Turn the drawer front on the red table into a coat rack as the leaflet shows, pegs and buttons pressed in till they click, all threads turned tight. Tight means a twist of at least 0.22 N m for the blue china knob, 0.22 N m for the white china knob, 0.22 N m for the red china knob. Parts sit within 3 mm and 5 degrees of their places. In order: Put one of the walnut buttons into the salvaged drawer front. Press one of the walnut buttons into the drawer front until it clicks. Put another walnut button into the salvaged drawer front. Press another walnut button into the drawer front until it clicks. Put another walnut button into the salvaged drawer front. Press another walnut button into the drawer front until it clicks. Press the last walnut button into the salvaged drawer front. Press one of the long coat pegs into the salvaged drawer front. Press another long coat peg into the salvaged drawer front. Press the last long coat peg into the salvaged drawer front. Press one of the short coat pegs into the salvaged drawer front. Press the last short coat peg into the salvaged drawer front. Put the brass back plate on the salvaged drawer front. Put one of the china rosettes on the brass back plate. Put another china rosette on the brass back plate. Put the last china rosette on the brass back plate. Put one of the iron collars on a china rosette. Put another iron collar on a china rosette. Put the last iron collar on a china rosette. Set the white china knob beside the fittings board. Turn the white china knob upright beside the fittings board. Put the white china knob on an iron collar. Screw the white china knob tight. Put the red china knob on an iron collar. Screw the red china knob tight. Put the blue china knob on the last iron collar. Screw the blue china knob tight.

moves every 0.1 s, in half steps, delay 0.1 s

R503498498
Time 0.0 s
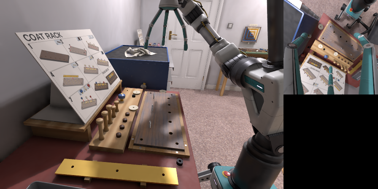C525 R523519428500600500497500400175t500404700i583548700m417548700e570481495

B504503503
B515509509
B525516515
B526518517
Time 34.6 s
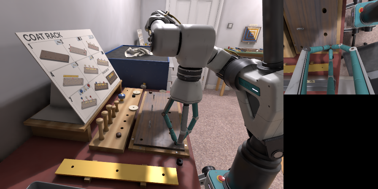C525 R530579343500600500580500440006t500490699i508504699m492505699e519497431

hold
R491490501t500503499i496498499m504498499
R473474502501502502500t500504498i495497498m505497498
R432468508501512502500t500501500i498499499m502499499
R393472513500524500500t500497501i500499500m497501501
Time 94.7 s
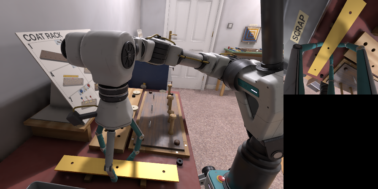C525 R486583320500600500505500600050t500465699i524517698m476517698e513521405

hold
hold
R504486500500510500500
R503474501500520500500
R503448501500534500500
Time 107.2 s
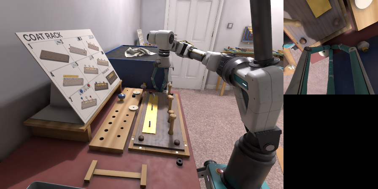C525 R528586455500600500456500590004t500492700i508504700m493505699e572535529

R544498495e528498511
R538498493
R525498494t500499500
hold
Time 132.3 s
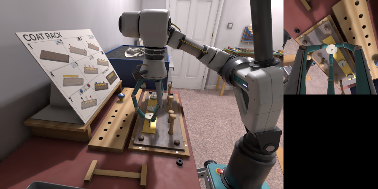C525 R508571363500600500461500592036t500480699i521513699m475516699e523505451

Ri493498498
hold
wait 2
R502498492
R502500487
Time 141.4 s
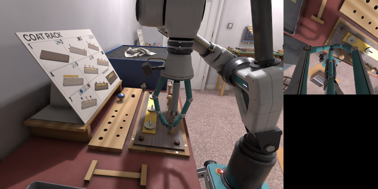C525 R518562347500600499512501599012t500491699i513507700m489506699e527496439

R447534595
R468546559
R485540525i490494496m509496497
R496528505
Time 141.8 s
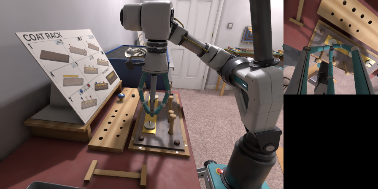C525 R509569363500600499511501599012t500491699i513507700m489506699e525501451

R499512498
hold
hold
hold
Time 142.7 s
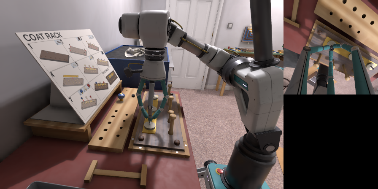C525 R508572362500600499512501599012t500491699i513507699m489507699e525502450

R502510499e498504501
R503512498
R502510496
R501508497
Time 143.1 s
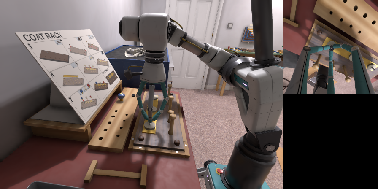C525 R509574362500600499512501599012t500491699i513507699m489507699e525502450

hold
hold
hold
R502502499i489495496m508496497
R502508499
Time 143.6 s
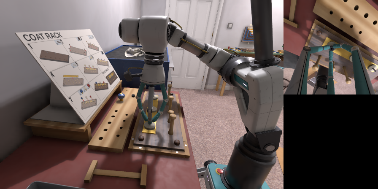C525 R508575362500600499512501599012t500491699i513507699m489507699e524502450

R502512499
R503514498
R503510498
R501508497t500504499i492496497m506497498
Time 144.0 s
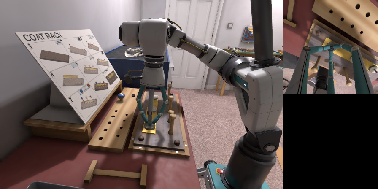C525 R509577362500600499511501599012t500491699i513508699m489507699e524504450

R501504497t500501499i497499499m502499499
Rt500499500i501500500m499500500
Rt500499500i501501500m499501500
Rt500498500i502501500m499501500
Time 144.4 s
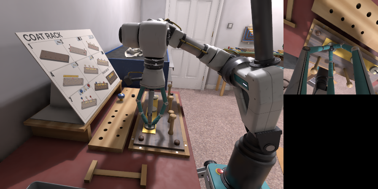C525 R509578362500600499512501599015t500489699i514508699m487507699e524504450

R502500499t500498500i502501500m498501500
Rt500493500i505503500m495503500
Rt500492500i507504500m493504500
Ri507504500m493504500
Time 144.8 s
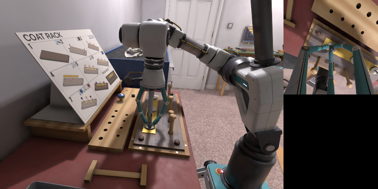C525 R509578362500600499512501599026t500482699i518511699m483510699e524504450

hold
Ri503501501
Ri498498500m502499500
Ri496497500m503498500
Ri495498500
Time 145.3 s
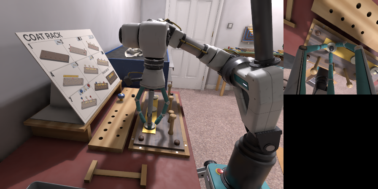C525 R509578362500600499512501599032t500480699i521512699m480512699e524504450

hold
Rm502499500
R501494497
R502474499i497499499
R500454507
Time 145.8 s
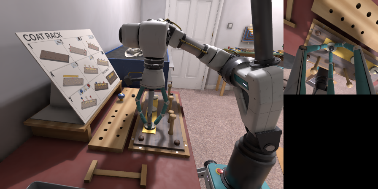C525 R508578362500600499512501599029t500480699i519511700m482510700e524504450

R489456544i499499500
R477470586
R467490620i501500500e518508604
R462498635
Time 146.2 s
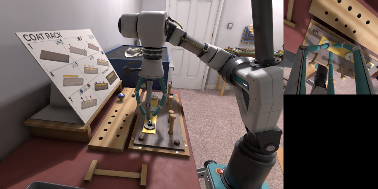C525 R506571369500600499512501599027t500480699i517510699m483510699e526502457

R463500637503500501500
R463502637
R463504637
R463504637e542524596
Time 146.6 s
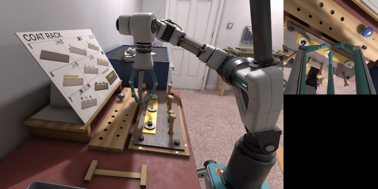C525 R498572396500600499512501599028t500480699i518510699m483510699e532506482

R462502635e544522588
R466500626e541522576
R472504601e532520558
R480508571
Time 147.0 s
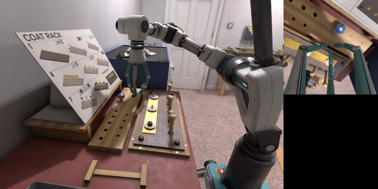C525 R491572420500600499512501599028t500480699i518510699m483510699e540509497

R490508534
R497508511
R500506500
hold
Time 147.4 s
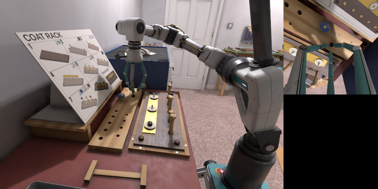C525 R489574427500600500512500599028t500480699i518510699m483510699e541511499

hold
hold
R499508498
R497516499
R497522499
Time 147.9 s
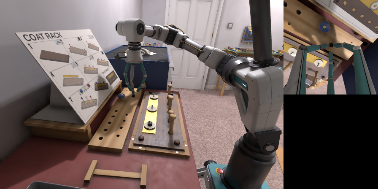C525 R489575427500600500512500599028t500480699i518510699m483510699e541511499

R499522498
R502520499
R502518499
R502514499
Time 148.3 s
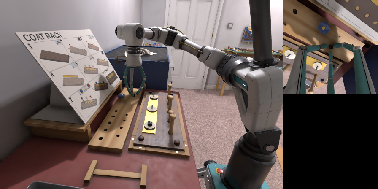C525 R488579427500600500512500599028t500480699i518510699m483510699e540513499

R501510497
hold
hold
Rt500504500i496498500m504498500
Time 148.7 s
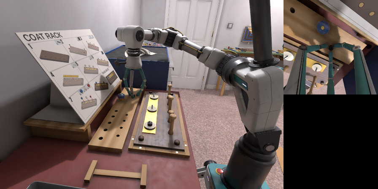C525 R488581427500600500512500599028t500480699i518510699m483510699e540514500

hold
Rt500504500
Rt500504500i497498500m503498500
Ri497498500m503498500
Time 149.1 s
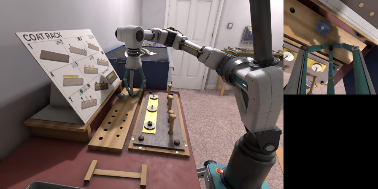C525 R488581427500600500512500599020t500485699i515508699m486508699e540514500

Rt500504500i497498500m503498500
Rt500504500i497498500m503498500
Rt500499500i501500500m504498500
R502502499t500501499i497498499m503498499
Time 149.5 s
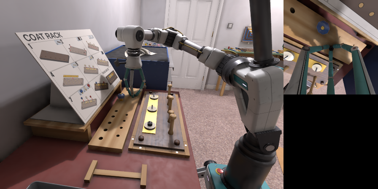C525 R488581427500600500512500599015t500488699i513508699m488507699e540514500

Rt500506498i492495497m507496497
Ri491495497m508496497
hold
hold
R502490496
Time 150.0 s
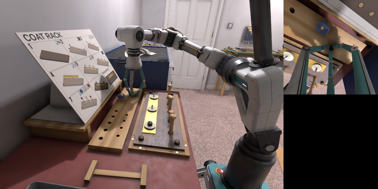C525 R488581427500600500512500599013t500489699i513507699m489506699e540514500

R507478491
R523466465
R544460434
R564462401e479468454
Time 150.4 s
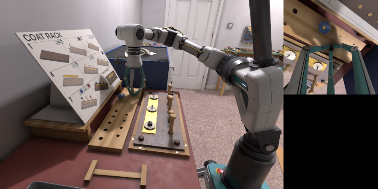C525 R490578424500600500512500599013t500489699i513507699m489506699e539512497

R577464384e476460440
R582468376
R579472380
R566480400
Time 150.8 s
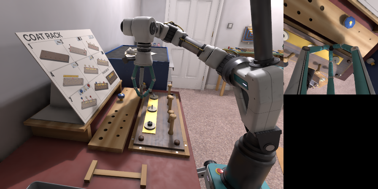C525 R504572404499600500512500599013t500489699i513507699m489506699e535504485

R550486428
R529496459
R513506483
hold
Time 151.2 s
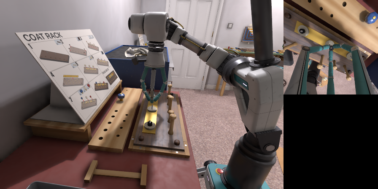C525 R511570393500600500512500599013t500489699i513507699m489506699e533502479

hold
hold
hold
R501502497
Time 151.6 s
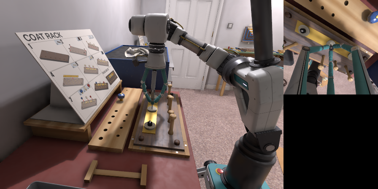C525 R512571393500600500512500599013t500489699i513507699m489506699e532502479

R501504497
R501508497
R502512496
R502512496
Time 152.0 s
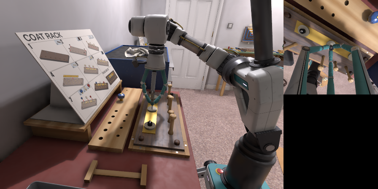C525 R512573392500600500512500599013t500489699i513507699m489506699e532503479

R502510496
R502506499i491496497m507498498
hold
hold
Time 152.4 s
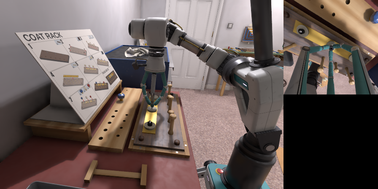C525 R512574392500600500512500599013t500489699i512507699m489507699e532504479

hold
R501502497
R501508497
R501512497
R502514499
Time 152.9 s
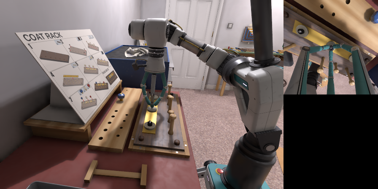C525 R512575392500600500512500599013t500489699i512507699m489507699e531504479

R502512499
R502508499t500504499i493497498m506498498
Rt500501499i498499499m502499499
Rt500499500i501500500m499500500
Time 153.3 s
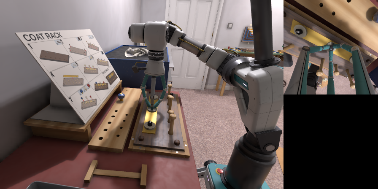C525 R512578392500600500512500599013t500489699i512508699m489507699e531505479

Rt500499500i501501500m499501500
Rt500498500i502501500m499501500
Rt500498500i502501500m498502500
Rt500494500i504502500m496503500
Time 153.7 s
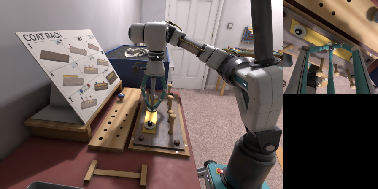C525 R512578392500600500512500599017t500487699i514508699m487508699e531505479

Rt500494500m496502500
Rm496501500
Ri502501500
Rt500499501
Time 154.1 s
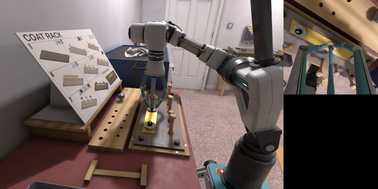C525 R512578392500600500512500599028t500480699i518511699m482510699e531506479

Ri500500501
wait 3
R502482496
R500464500
R487454517e512484509
